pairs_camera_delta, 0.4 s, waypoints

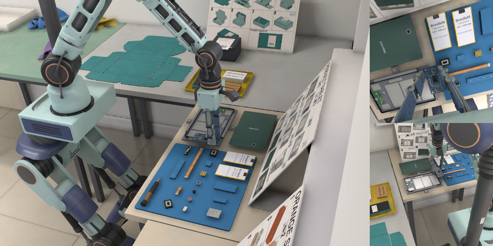R 95 37 1358, 9 83 55, -37 54 -76, 39. Base. Camera 1642, -8 -82 -57

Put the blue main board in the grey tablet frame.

position x=-11 y=-21 z=+51 rotation rx=+0.1 ry=-0.2 rz=+0.2 grip=-2
